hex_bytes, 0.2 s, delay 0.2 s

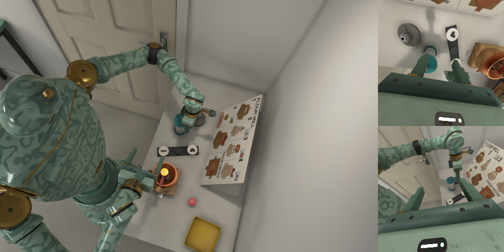R -89 872 276, 27 34 90, 95 4 -30, 88. L 69 1076 492, -2 100 -5, -38 -5 -92, 58. Base. Camera 1260, 6 91 41, 100 -6 0

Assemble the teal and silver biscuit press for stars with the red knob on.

8008008008008008003379E098283577D855A677A2800800800
